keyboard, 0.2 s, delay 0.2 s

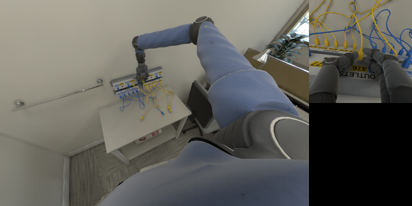R -114 669 822, 0 100 2, -86 1 -50, 10, tips 0 -16 176, 15 16 178, -15 15 177. Base. Head -27 51. Camera 918, 0 78 62, 100 0 0

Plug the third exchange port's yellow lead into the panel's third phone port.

> w1 q1 x10 thumb 0 3 -1 index 0 -2 -1 middle 0 -2 0
